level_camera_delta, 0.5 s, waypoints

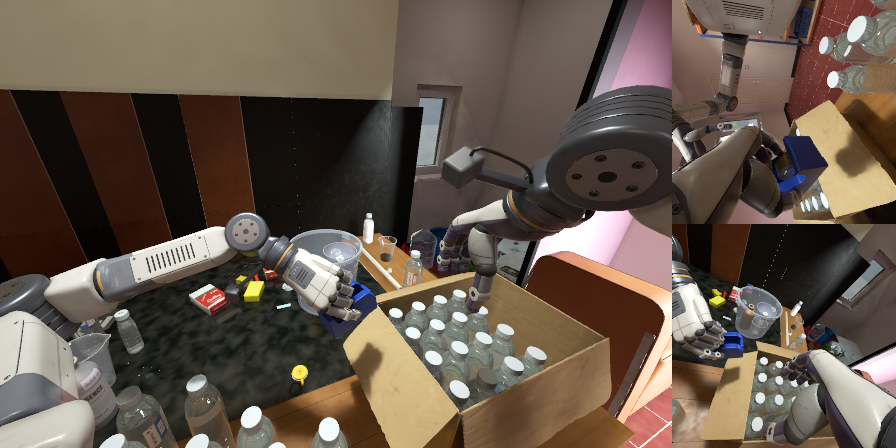R 177 216 294, -10 100 -2, 2 2 100, 70, tips 15 4 124, 21 89 126, 4 89 125, -12 90 122, -28 92 108. L 20 328 376, 64 66 39, -54 2 84, 30, tips 16 -16 125, 15 -76 125, 6 -45 63, -10 -43 56, -22 -42 51. Base. Camera 681, 0 39 92, 100 0 0

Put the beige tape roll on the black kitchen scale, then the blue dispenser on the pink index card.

R465554500501464507501t500500500i500500500m500499500r500500500l500501500 L577517410504526497484t500467491i505532490m500500500r500501500l501501501 B500500500
